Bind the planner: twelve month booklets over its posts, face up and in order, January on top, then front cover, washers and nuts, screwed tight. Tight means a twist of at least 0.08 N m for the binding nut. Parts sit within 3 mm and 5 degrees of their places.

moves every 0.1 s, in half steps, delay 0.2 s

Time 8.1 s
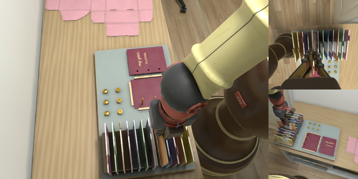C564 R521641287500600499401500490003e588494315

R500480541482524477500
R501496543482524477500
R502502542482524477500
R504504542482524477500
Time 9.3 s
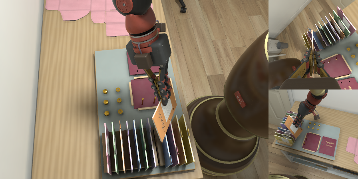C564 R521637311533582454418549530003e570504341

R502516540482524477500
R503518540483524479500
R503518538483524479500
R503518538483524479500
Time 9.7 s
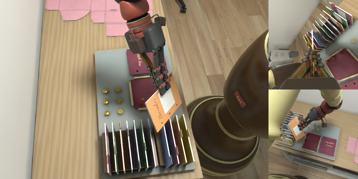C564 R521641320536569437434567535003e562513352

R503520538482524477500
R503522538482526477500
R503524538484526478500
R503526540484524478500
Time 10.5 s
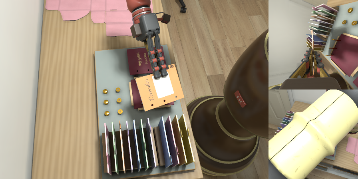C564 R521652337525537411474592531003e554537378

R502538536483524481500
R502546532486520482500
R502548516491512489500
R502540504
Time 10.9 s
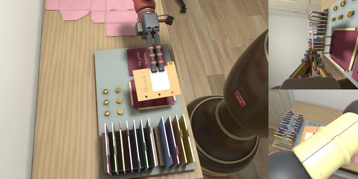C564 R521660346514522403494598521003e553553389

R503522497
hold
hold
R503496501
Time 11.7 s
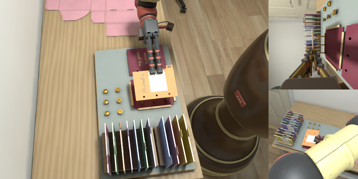C564 R521667348511519402498598519003e552559391

R501516497
R504516498
R504514498
R502508499
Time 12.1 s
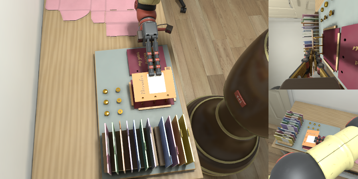C564 R521671347510519402498598519003e552562391

R502500499
hold
hold
hold
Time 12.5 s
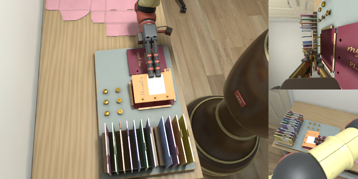C564 R521673347510519402498598519003e551564392

hold
R503496497
R502496495
hold
hold
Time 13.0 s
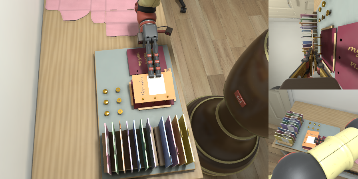C564 R521673347510519402498598519003e551564391

hold
R502514499502500499500
R502530499504500500500
R504538498507500501500
R504534498507500501510
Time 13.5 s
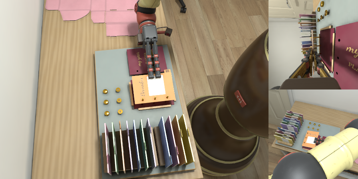C564 R521677347510520403499598520003e551567392

R502522499504500500503
R502508499
hold
hold
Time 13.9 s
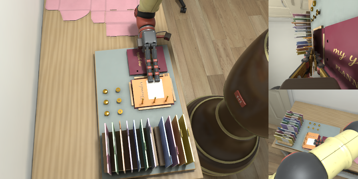C564 R521683347510523403498597523005e550570392

hold
hold
hold
hold
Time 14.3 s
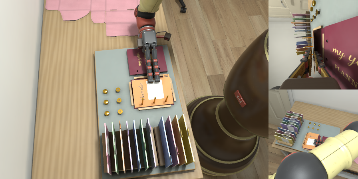C564 R521683347510524403498597523008e550570392

R502492514
R499486529
R497478534502496504500
R493470525505492507500
R489464494510486513500
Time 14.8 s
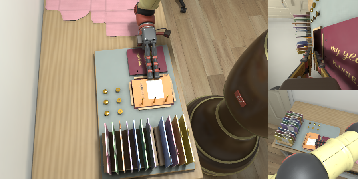C564 R521681352511524404497597524008e551569394

R488462462515478520500
R489464446518474523500
R489464448520472522500
R488464451518474523500
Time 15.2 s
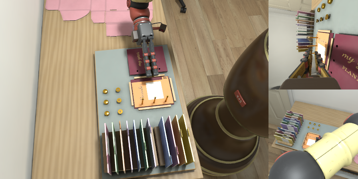C564 R518674348519533408484594530008e550561389

R488464451518474523500
R488466451518474523500
R487468449518474523500
R487470449518474523500
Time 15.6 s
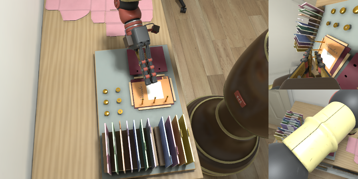C564 R514667336530552420459583538008e548542371

R487472449518474523500
R488472451518472523500
R488472451518474523500
R486474450518474523500
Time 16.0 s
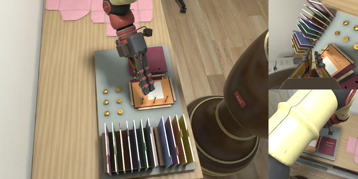C564 R511661325535568435438568538008e550531356

R487476449518474523500
R486476450518474523500
R488478451518474523500
R488480451516474524500
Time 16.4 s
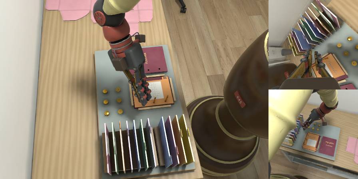C564 R508657315533581452421551532008e554521342

R486480450516474524500
R486482450518474523500
R486484450518474523500
R486484450518474523500
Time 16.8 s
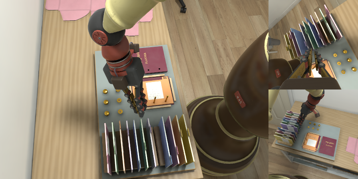C564 R504654304526592470408533521008e560514330

R486484452518474523500
R486486452516474524500
R486488452516476524500
R487494453518476523500
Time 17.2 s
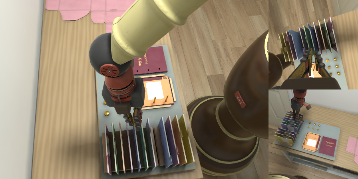C564 R501651293514598487401515505008e565510319

R487500458517476521500
R493520473510484513500
R497532488503494507500
R499524503
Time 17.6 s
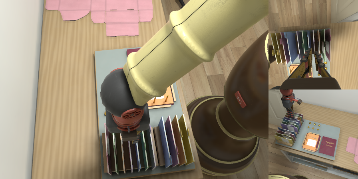C564 R498651284502600499401502490008e569509312

R500504504
hold
hold
R503498501
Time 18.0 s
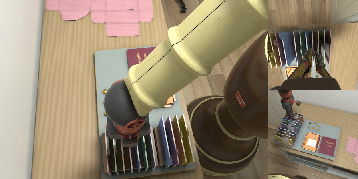C564 R497656284500600500401500489008e567511310

hold
R500498504
R500498506
hold
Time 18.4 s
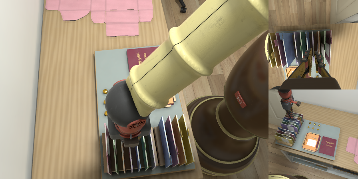C564 R498656284500600500401500489008e567511310

hold
hold
R501514502
R500530500
R503538501
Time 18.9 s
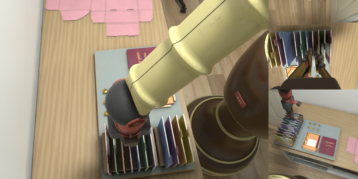C564 R497656284500600500401500489008e567512309

R501532502500500500492
R502520504
hold
hold
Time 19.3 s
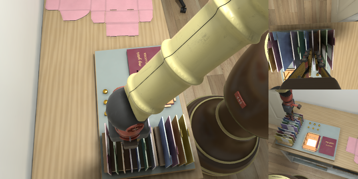C564 R497664284501600500401501489008e564516308

hold
hold
hold
hold
